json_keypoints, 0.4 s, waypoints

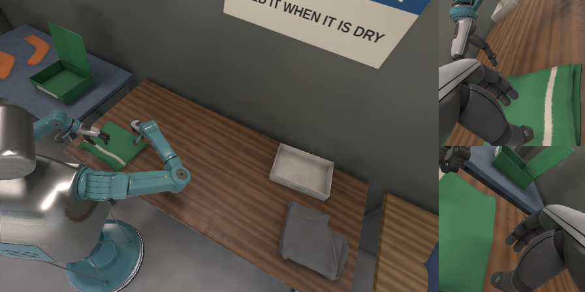R 503 -208 99, 13 12 -98, 69 70 18, 44, tips 15 17 124, 21 77 125, 4 77 125. L 417 -32 104, 4 -13 -99, -21 97 -13, 45, tips 15 -17 124, 21 -77 126, 4 -77 126. Base. Camera -272 -606 1166, 58 -4 -81, 7 -99 10
{"right": {"points": [486.9, -223.2, 216.7, 480.4, -230.6, 92.9, 525.1, -185.8, 104.6], "thumb": [14.6, 17.3, 124.1], "index": [21.2, 76.8, 125.1], "middle": [3.6, 76.7, 125.3]}, "left": {"points": [411.9, -16.6, 222.4, 410.3, -0.4, 99.1, 424.0, -63.4, 107.9], "thumb": [15.3, -16.7, 124.4], "index": [21.2, -76.5, 125.5], "middle": [3.9, -77.1, 125.6]}, "base": [0.0, 0.0, 0.000]}

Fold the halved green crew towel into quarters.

{"right": {"points": [484.3, -230.7, 194.0, 474.2, -246.9, 71.2, 509.4, -193.0, 78.3], "thumb": [14.7, 17.1, 124.2], "index": [21.2, 77.3, 125.1], "middle": [3.7, 76.7, 125.2]}, "left": {"points": [364.8, -100.1, 196.3, 373.5, -71.5, 75.6, 358.8, -135.1, 77.1], "thumb": [15.5, -16.5, 124.4], "index": [21.2, -76.6, 125.5], "middle": [3.9, -77.2, 125.6]}}
